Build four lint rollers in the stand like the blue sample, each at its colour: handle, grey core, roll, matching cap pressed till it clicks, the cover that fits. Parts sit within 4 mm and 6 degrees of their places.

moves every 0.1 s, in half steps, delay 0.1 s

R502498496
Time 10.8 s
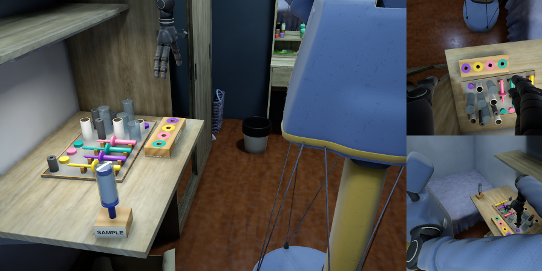C529 R459621621499600500465499406152t500408677i515590678m485590678e536503693

B498498504
B493493515
B487487530
B482481543
B477475554
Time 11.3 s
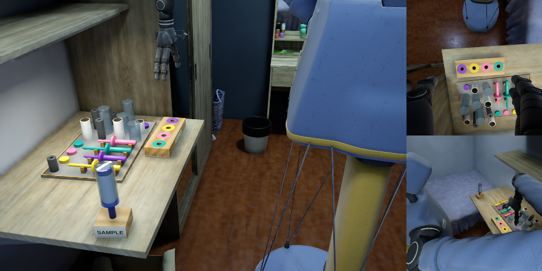C529 R460621611499600499473499404152t500408677i515590678m485590678e531503690

B474471563
B472469569
B471467572
B471468570
B472470566
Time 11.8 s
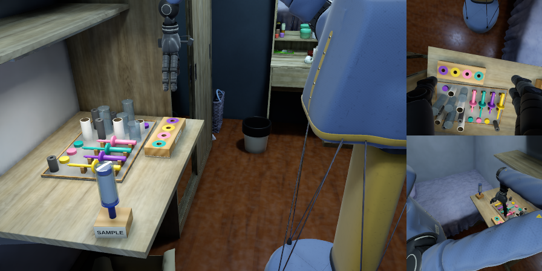C529 R468621581500600499499499400152t500408677i515590678m485590678e516503675

B476474558
B480479548
B485485534
B491491520
B497496509
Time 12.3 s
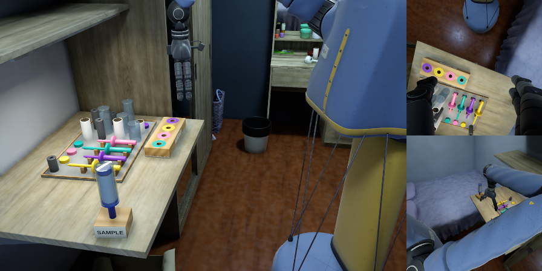C529 R477621564500600499514499401152t500408677i515590678m485590678e510504664

B500500506
B500502511
B499502519
B499502526
B499503533
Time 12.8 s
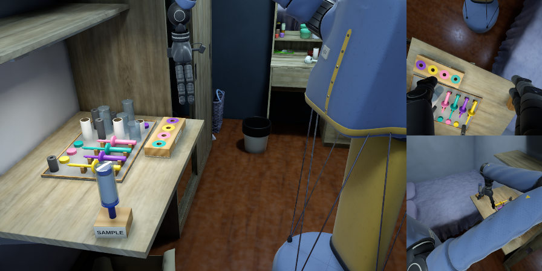C529 R478621555500600499519499402152t500408677i515590678m485590678e507504658

B498503539
B498504546
B498504552
B498505558
B497505563
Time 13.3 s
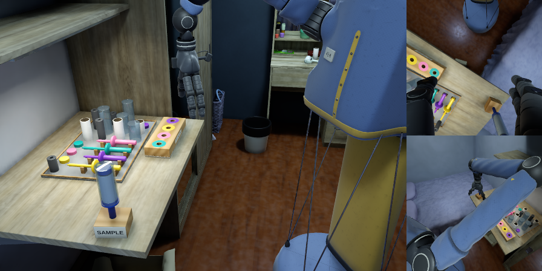C529 R487621520500600499538499407152t500408677i515590678m485590678e494503625

B497506567
R504496500 B497506571
B497506575
B496507578
B496507580
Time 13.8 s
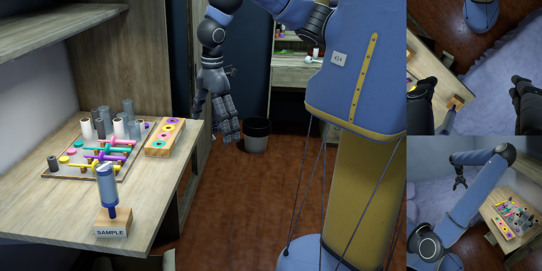C529 R510621474500600499562499421152t500408677i515590678m485590678e489503577

B496507582
B496507583
B496507583
B496507583
B496507582
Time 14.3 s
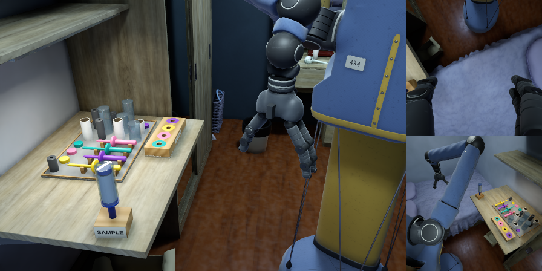C529 R547621436500600499581499442152t500408677i515590678m485590678e496503534

B497506581
B497506579
B496506577
B496506573
B497506569
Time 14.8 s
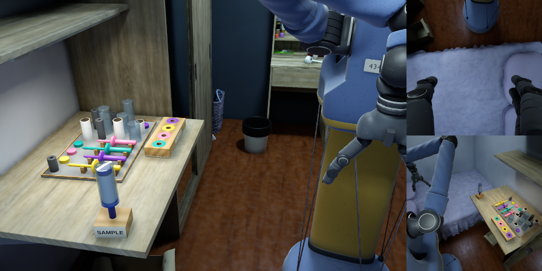C529 R596621408500600500595499469152t500408677i515590678m485590678e518503486

B497506564
B497505559
B498504555
B498504549
B498504542
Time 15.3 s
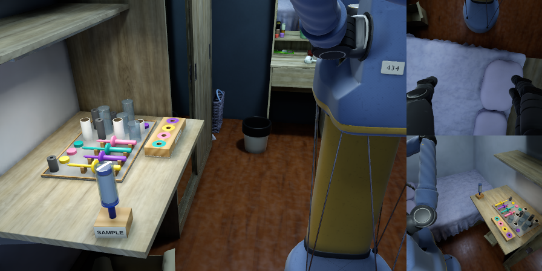C529 R640621397501600500600499493152t500408677i515590678m485590678e550503450

B499503536
B499502529
B499502522
B499502516
B499501508
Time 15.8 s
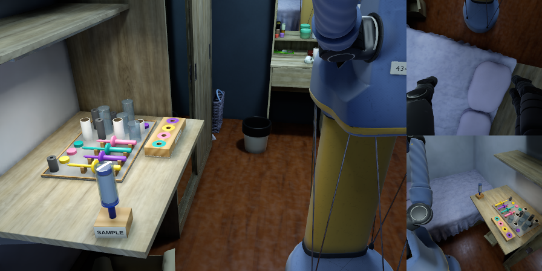C529 R660621396501600500600499504152t500408677i515590678m485590678e564503439

hold
hold
hold
hold
hold
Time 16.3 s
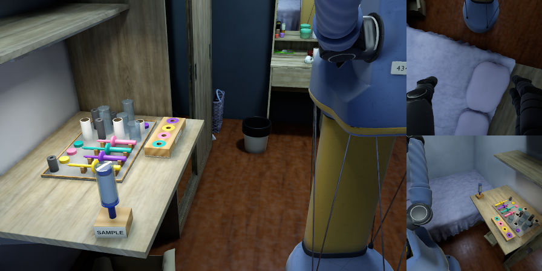C529 R660621396501600500600499504152t500408677i515590678m485590678e564503439

hold
R501504503e498512499
R501516503e496524498
R501528503e499536497
R503540503e499544497
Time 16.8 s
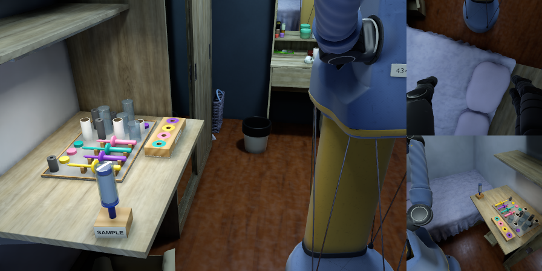C529 R660624396501600500600499504152t500408677i515590678m485590678e564506439

R503550503e498552495
R504548502e498552495
R504542502e497548497
R503538503e499546497
R501538503e498546499
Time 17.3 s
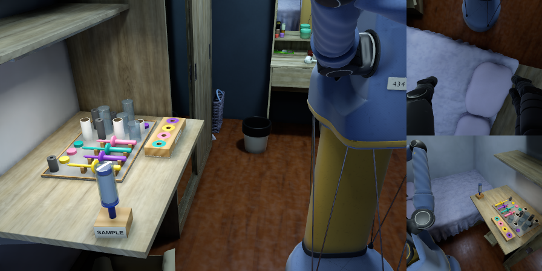C529 R660638396501600500600499504152t500408677i515590678m485590678e564520438

R501538503e498546499
R503540503e499548497
R503538503e499546497
R501538503e499544497
R502536501e499542497
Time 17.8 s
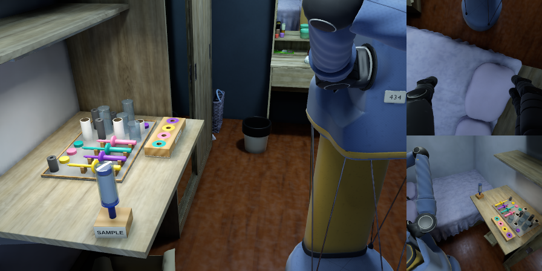C529 R660650396501600500600499504152t500408677i515590678m485590678e564531438

R504534502e498542499
R503534503e498544499
R501530503e497540501
R501520503e499530502
hold
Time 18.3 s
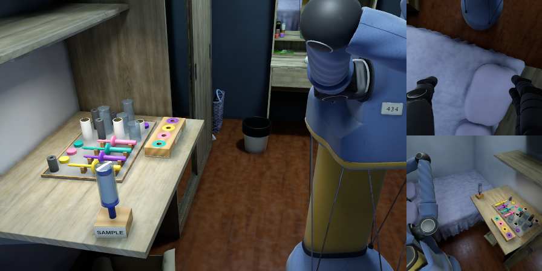C529 R660659396501600500600499504152t500408677i515590678m485590678e564540439

hold
hold
hold
hold
R481524507496496494500t500504500i500496500m500496500
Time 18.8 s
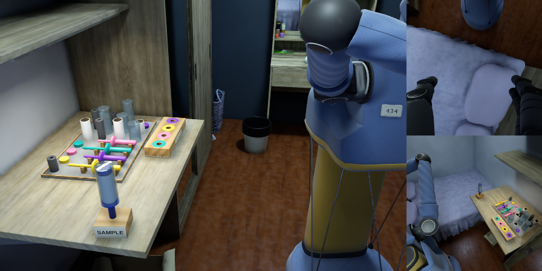C529 R660659396501600500600499504152t500408677i515590678m485590678e564541439

R458552514493492486500t500512500i500488500m500488500e415544513
R435572521491490481500e385552529
R428580526489490477500t500510499i500490499m500490499e369568536
R428580531487488476500t500508499i500490499m500490499e362584542
R432576533486488478500t500507500i500489500m500489500e365590550
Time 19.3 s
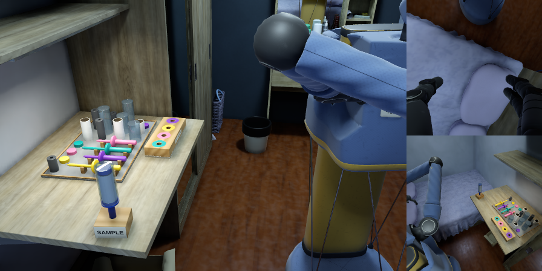C529 R646676400516598492598485513132t500422677i515576678m485576678e542552445

R433572535488488479500t500506500i500488500m500488500e370592561
R437564537487488481500t500506500i500487500m500487500e377592571
R437560541487486481500t500507500i500488500m500488500e380592583
R439554542484488482500t500508500i500488500m500488500e386590595
R442550544485488484500t500508500i500488500m500488500e394586601
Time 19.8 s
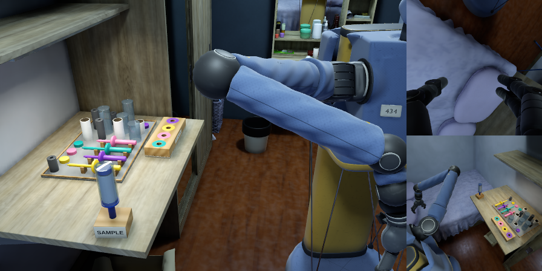C529 R627696411537591482591469529101t500433677i515556678m485556678e502580467

R444546545485488484500t500509500i500488500m500488500e406586609
R445544547487488485500t500509500i500488500m500488500
R446536550487488485500t500510500i500488500m500488500
R446534554485488484500t500510500i500488500m500488500
R446530554484490486500t500511500i500495500m500495500
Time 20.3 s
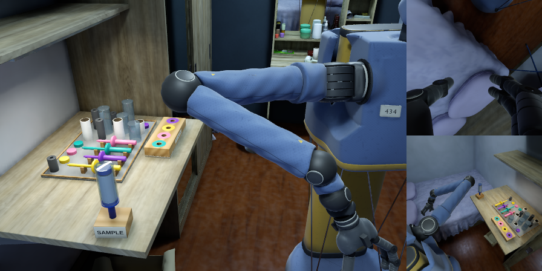C529 R611707424552582475581462544069t500447677i515539678m485539678e480602500

R449528558486490487500t500512500i500495500m500495500
R451522559485488489500t500512500i500496500m500496500
R451520559485488489500t500512500
R453518560485488489500t500505499i500494499m500494499
R454514562485490489500t500502500i500499500m500499500e490544645
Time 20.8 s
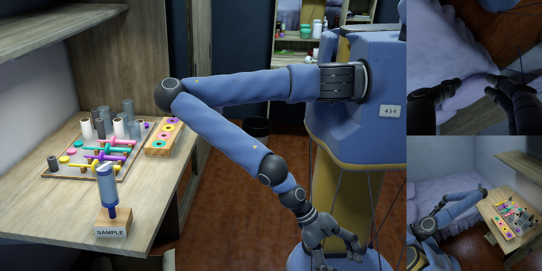C529 R597714440563572470572461558046t500464677i515532678m485532678e471619539

R453510564484490491500t500505499i500497499m500497499e498530642
R451508568484490492500t500513497i500492498m500492498e507526642
R449504571484490492500t500502500i500499500m500499500e516530651
R450500576484488491500i500503501m500503501e525530650
R448498584484488492500e534520646
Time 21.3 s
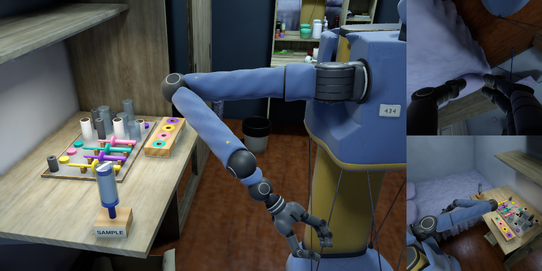C529 R583716459572561467562465570037t500469676i515529677m485529677e474627579

R446496589484488492500e541510645
R443490595481488493500e549498642
R439484604481486493500i500501500m500501500e556480641
R436478609480486495500e562464632
R436474609481488498500e562458619
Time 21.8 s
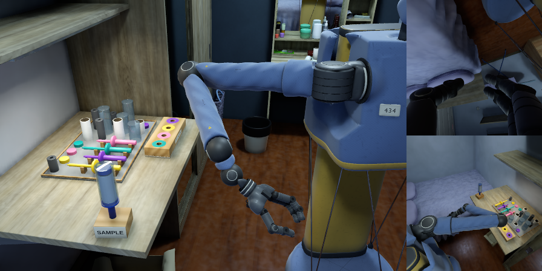C529 R567713486578551465552477582043t500467676i515532678m485532678e489625619

R439470608481488498500e557444601
R441466609483488499500e556430583
R442462607485488500500e551424570
R442460607484488501500e550416554
R442458606486488502500e544410538
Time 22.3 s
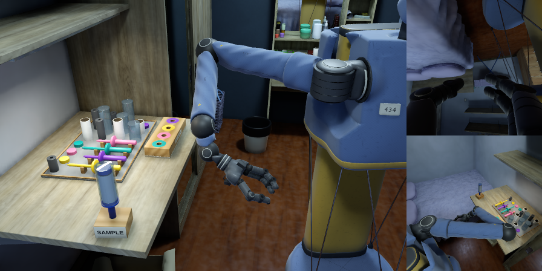C529 R550704517581546464544492590043t500467676i515532678m485532678e507606644

R443452604486488502500e538402527
R441452603487490505500e536396512
R442450601489490506500e531388503
R447452590490490507500e521394488
R459460569493492506500
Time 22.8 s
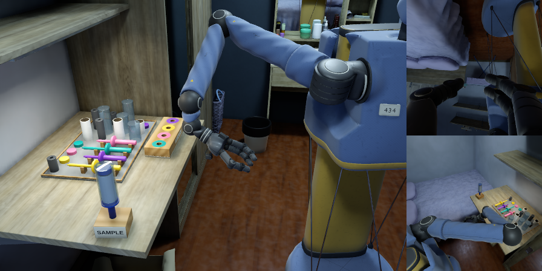C529 R536692543582546465537505593043t500467676i515532678m485532678e518583651

R468470551496494505500
R473474545496496505500
R473472545496496505500e501424461
R476474542497496505500e494402438
R476476537497496505500e490396422
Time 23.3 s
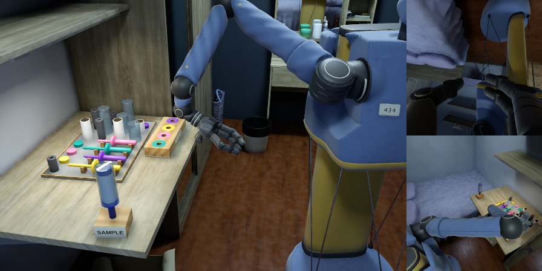C529 R526683559580549466532513594043t500467676i515532678m485532678e524555643

R477474536497496505500e492406421
R476474537497498507500e496416423
R475474539497498507500e496424423
R474472541497498507500e495426416
R472470542496498509500e495432412
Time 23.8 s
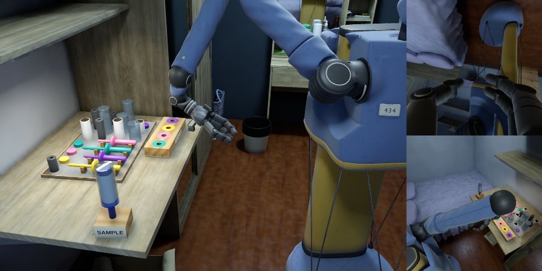C529 R519676570578553466528518594043t500467676i515532678m485532678e524530622

R471468544496498509500e496440414
R470468546498498510500e495450421
R463464551499498513500e497452417
R457458555498496514500e497458415
R453454558497496516500e497466421
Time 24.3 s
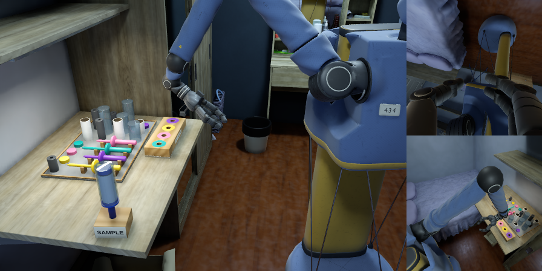C529 R508667585573560467523524594043t500467676i515532678m485532678e525514599

R440446567497498521500e498470424
R427438577498498528500e497474430
R419436575500498533500e498482446
R415436571501498536500e500490462
R410440562504500539500e498494471
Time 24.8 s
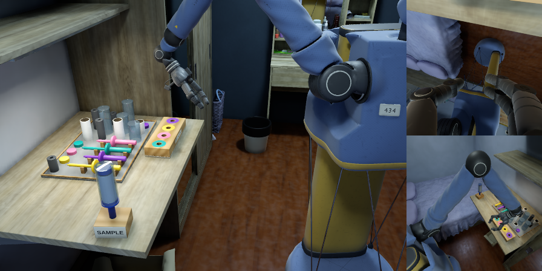C529 R490653602558575468515528595043t500467676i515532678m485532678e526506583

R407444554507502543500e498494475
R407450543509504544500e498494475
R409458531509504544500e498496471
R410466518510504544500e497496463
R411472507512506545500e498494457
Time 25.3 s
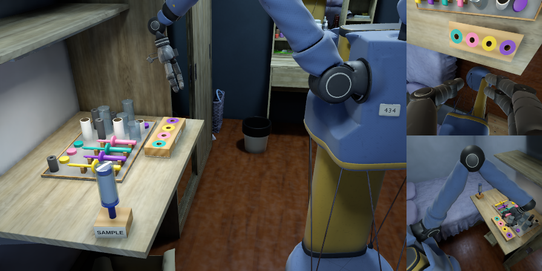C529 R461640616520595476505524597043t500467676i515532678m485532678e528502570

R414478500512508545500e497494450
R417484493514508546500e493498439
R418490486514510546500e477512417
R419494480515510544500e475516416
R420500474515510544500e483512426
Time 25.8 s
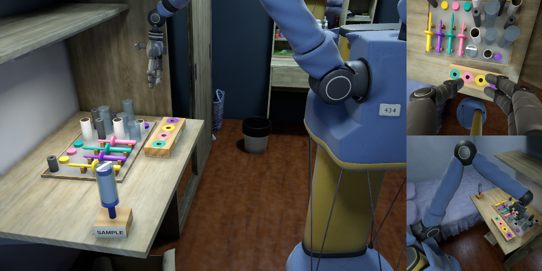C529 R436636614480597488504513599043t500467676i515532678m485532678e525502550

R421504470515512544500e490512431
R425508467516512542500e488516431
R427510462516512542500e483522428
R438510467514510537500e472534423
R454510475512508527500e465544424
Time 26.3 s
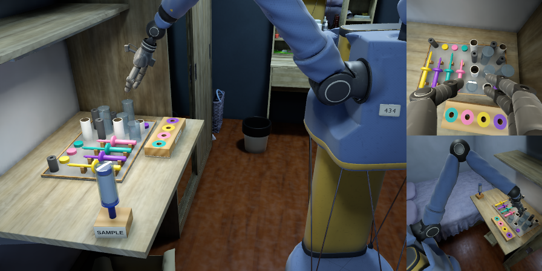C529 R414637606446584505512502599043t500467676i515532678m485532678e523506530

R477508487506506516500e472534452
hold
hold
hold
hold
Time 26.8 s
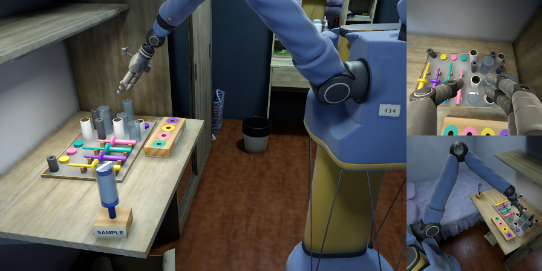C529 R411638604441580508514500599043t500467676i515532678m485532678e520510524

hold
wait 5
R504496502
hold
hold
R502496501
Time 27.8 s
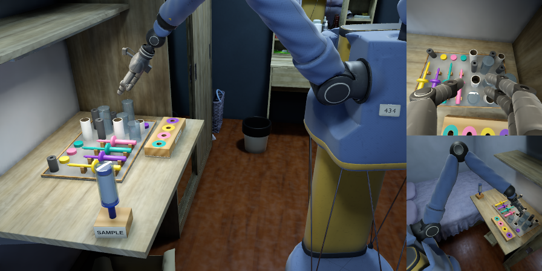C529 R411638604441580508514500599043t500467676i515532678m485532678e520510524

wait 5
R501504489501500494500e477528474
R497514474500500487500e464548450
R489538453501500478500e459552455
R485556438500500471500e463548470
R484562431500502467500
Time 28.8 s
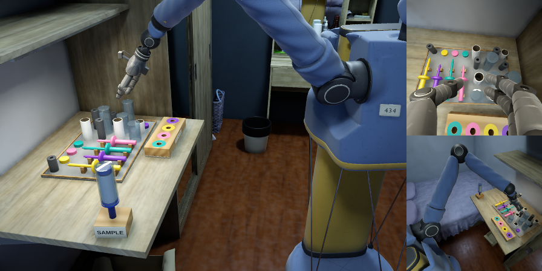C529 R409644597451587509514498599043t500467676i515532678m485532678e514518514

R484560429500502467500
R483560426499500469500
R482558424499500469500
R481556423498500466500
R481554421498500466500
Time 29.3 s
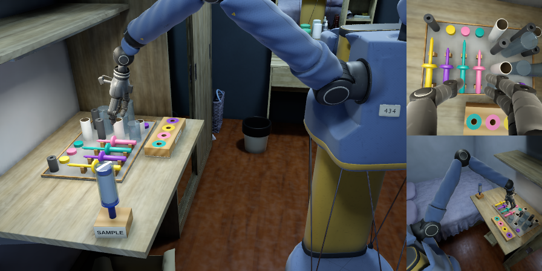C529 R405660578477597509514494599043t500467676i515532678m485532678e508527511

R481554421499500469500
R482546425498500471500e450550541
R487532441497500477500
R493520464498500486500
R498510479499500493500
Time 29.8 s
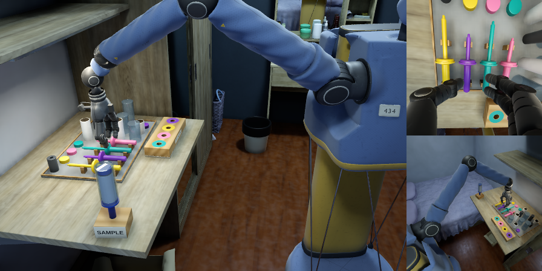C529 R401674558506599509512491599043t500467676i515532678m485532678e498537517

R501502489497500497500
hold
R501498503
R501498503
hold
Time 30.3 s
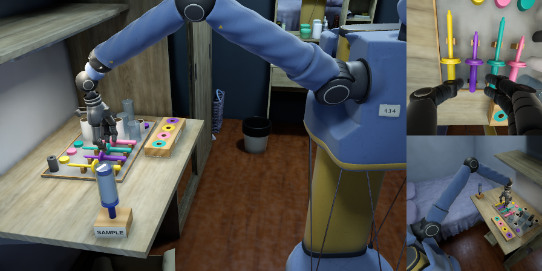C529 R400676554510599507512491599043t500467676i515532678m485532678e496539519

hold
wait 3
R500522504t500504500i500495500m500495500
R501548507500502500500
R501560507t500504500
R501556503t500504500i500495500m500495500
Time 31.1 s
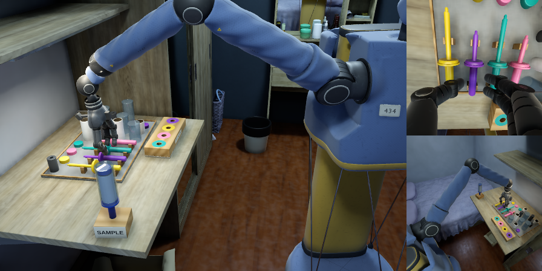C529 R400683555510599507512492599036t500470676i515529678m485529678e492544520

R504542502t500504500i500495500m500495500
R504526502t500504500i500495500m500495500
R504510502t500504500i500495500m500495500
Rt500504500i500495500m500495500
Rt500504500i500495500m500495500
